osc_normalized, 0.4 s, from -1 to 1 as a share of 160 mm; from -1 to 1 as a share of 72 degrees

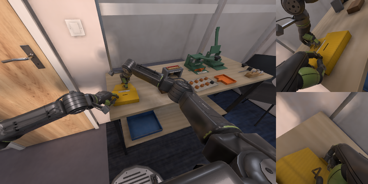R 658 -74 800, -5 0 -100, 99 15 -5, 22, tips 17 21 106, 17 73 108, 6 43 74, -10 40 66, -21 39 60. L 470 36 824, 16 -11 -98, -80 57 -19, 0, tips 33 -78 94, 28 -110 121, 6 -40 64, -10 -38 58, -22 -37 55. Base. Camera 101 -22 1243, 71 -20 -68, -27 -96 0

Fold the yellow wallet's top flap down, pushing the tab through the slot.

[-0.061, 0.004, -0.003, 0.001, 0.003, -0.004, 0.54, 0.000, 0.000, 0.000, -0.001, 0.002, 0.006, 0.000, 0.000, 0.000, 0.000, 0.000, 0.000, 0.000, 0.000, 0.000, 0.000, 0.000, 0.000, 0.000, 0.000, 0.000, 0.99, 0.000, 0.000, 0.000, 0.000, 0.000, 0.000, 0.000, 0.000, 0.000, 0.000, 0.000, 0.000, 0.000, 0.000, 0.000, 0.000, 0.000, 0.000]
